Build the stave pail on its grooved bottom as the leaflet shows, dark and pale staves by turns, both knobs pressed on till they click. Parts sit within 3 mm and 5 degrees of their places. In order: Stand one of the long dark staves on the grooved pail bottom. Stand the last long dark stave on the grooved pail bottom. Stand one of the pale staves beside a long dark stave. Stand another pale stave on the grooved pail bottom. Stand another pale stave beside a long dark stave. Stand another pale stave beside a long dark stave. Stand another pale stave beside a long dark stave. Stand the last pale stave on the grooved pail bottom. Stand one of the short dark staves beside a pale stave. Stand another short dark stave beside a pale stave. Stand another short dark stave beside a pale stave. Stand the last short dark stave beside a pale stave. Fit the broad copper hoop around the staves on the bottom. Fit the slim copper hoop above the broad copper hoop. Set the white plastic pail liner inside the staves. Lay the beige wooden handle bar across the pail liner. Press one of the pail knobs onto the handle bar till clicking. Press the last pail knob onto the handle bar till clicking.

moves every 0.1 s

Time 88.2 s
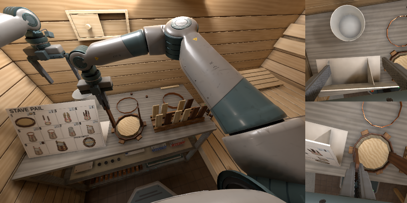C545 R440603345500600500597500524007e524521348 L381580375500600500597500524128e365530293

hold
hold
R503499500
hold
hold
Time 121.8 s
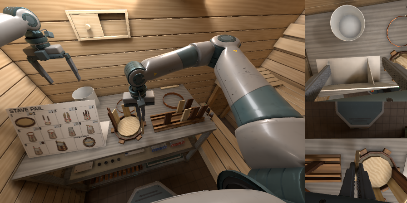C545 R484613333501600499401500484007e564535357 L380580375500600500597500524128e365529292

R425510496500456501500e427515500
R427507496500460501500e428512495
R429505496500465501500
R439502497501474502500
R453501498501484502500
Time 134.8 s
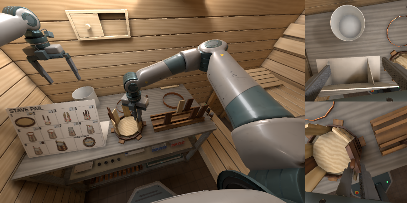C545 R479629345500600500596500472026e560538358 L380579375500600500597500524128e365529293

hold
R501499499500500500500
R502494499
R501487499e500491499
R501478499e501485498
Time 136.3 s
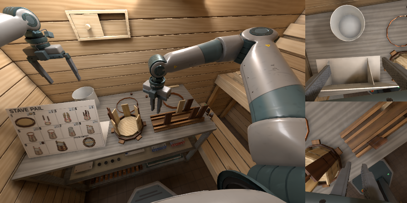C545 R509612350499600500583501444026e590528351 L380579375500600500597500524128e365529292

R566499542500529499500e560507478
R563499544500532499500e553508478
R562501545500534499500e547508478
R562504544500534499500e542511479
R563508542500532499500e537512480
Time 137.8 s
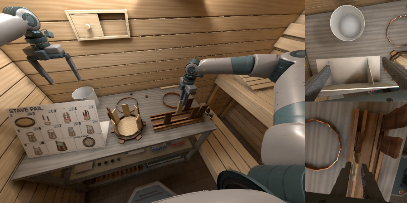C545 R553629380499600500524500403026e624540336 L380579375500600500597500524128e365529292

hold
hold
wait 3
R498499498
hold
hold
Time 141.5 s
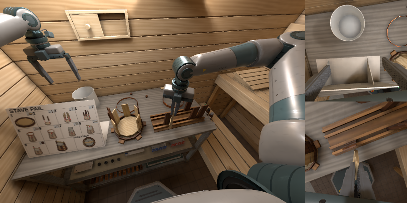C545 R528611341501600501598499481007e611528342 L380579375500600500597500524128e365529293

R442501479500446500500
R441502483500446501500e436500526
R441503486500446501500e436501522
R441503488500445501500e437504519
R441503489500445501500e437508516
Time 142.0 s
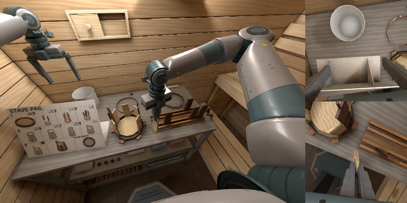C545 R504612334501600501583499556007e584528353 L380579375500600500597500524128e365529292

R442504490500445500500e438509513
R442504491500445501500e439510509
R444505492500445501500e442511506
R446505494500446501500
R448505495500448501500
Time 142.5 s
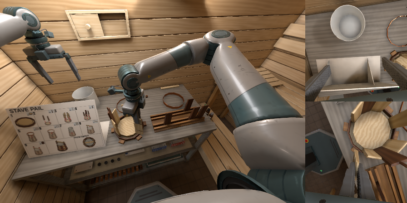C545 R480614331500600501518499598007e559531357 L380580375500600500597500524128e365529292

R455505496501456501500
R464504497501469501500
R476502498501483501500
hold
hold
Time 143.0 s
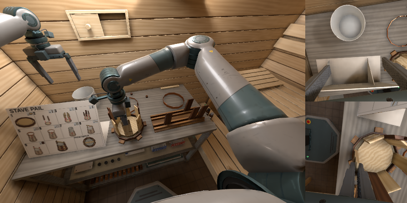C545 R466616330500600501476499597007e545534356 L381580375500600500597500524128e365529292

R500499499500499500500
hold
hold
R502504500
R502509501499500500500
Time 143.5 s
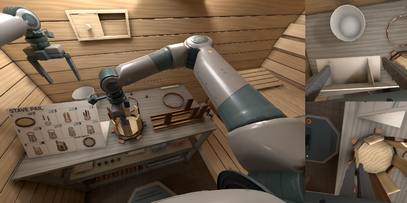C545 R465616330500600501475499597007e545535356 L380580375500600500597500524128e365529292

R502514501
R502517501
R502518500
R501517499
R501516499
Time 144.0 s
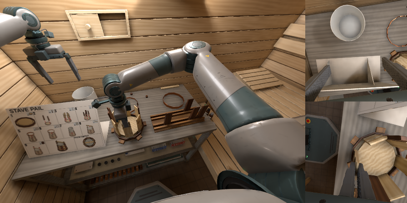C545 R465623331500600500475500597007e544540357 L380580375500600500597500524128e365529292

R501516498
R501514499
R501510499
R502506499
hold
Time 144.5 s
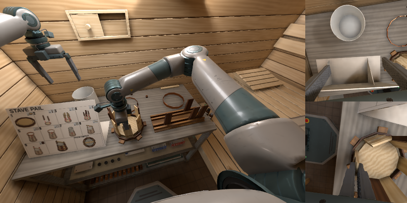C545 R465629331500600500475500597007e544543357 L380580375500600500597500524128e365529292

hold
R501501499500501500519
hold
hold
R501499499500500500500
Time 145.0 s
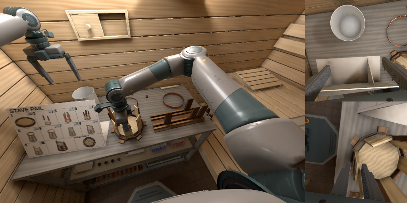C545 R465629331500600500476500597026e544544357 L380580375500600500597500524128e365529292

R502497499
R502491499e499494499
R502483499e501489499
R501473500e501482498
R503467500
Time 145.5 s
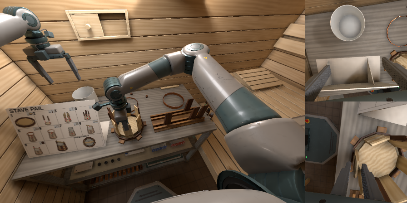C545 R465625330500600500476500597026e544540357 L380579375500600500597500524128e365529292

R511470503
R523476506
R541483513
R556487519
R568491523
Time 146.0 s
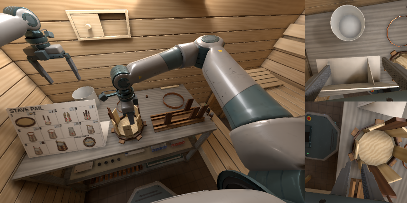C545 R476615335500600500476500597026e557534357 L381580375500600500597500524128e366529293

R573494525e578499494
R576497525e580501489
R576499525e580503484
R576502525e577508480
R574504525e574510476
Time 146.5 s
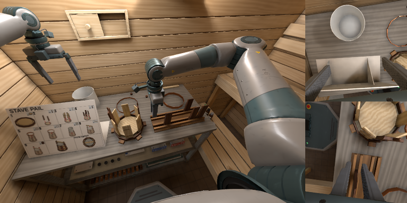C545 R506614346499600500476500597026e591535353 L380579375500600500597500524128e365529292

R566508522e564512476
R555511518e549513479
R537517511e532513486
R520522506
R508526502
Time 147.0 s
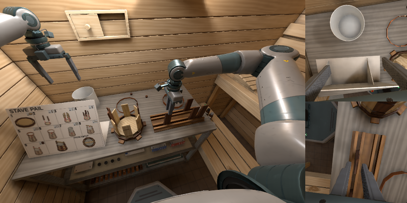C545 R527620353499600500476500597026e611540345 L380579375500600500597500524128e364529293

R502526500
R501522499
R501517499500499500500
hold
hold
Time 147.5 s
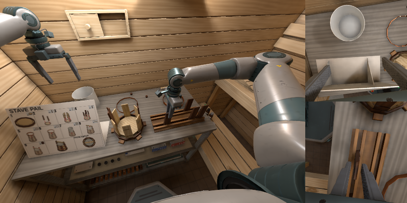C545 R527629353500600500475500597026e611545345 L380579375500600500597500524128e365529292

hold
hold
R500500499500500500474
hold
hold
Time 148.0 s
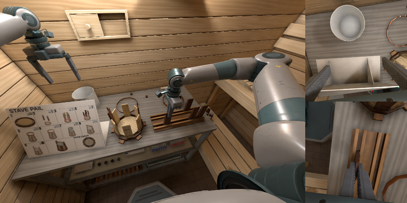C545 R527629353500600500475500597007e611545345 L380579375500600500597500524128e365529292

hold
R500498498
R500491498
R500483499
R500474499
R497470500
R488473506e488484505
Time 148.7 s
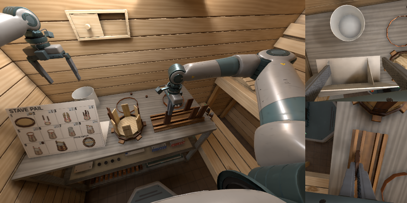C545 R527622353500600500475500597007e611542345 L380579375500600500597500524128e365529292

R475479515500498500500
R458484525500496500500
R445487533500494500500
R437490539501491500500
R434493541501489500500
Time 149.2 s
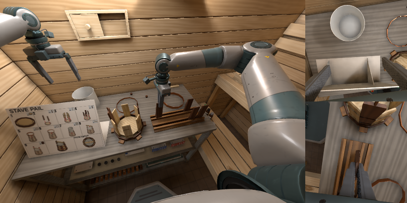C545 R510616364500600499469501595007e594538352 L380579375500600500597500524128e365529292

R432496541501486501500e426501519
R431500539501484501500
R428502533501484501500
R426504528502484501500
R423503520502485501500
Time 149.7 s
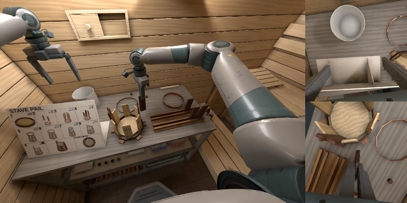C545 R481616379500600498450502586007e563539358 L380580375500600500597500524128e365529292

R422503513502486501500
R425502502501487501500
R431501492501488501500
R442500478501489501500
R454500467502491501500
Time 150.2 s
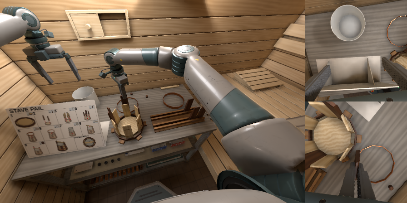C545 R451617380500600498435502576007e533543355 L381580375500600500597500524128e365529292

R469499466
R481499472501497501500
R491499482
R497499491
R500499496499500500500
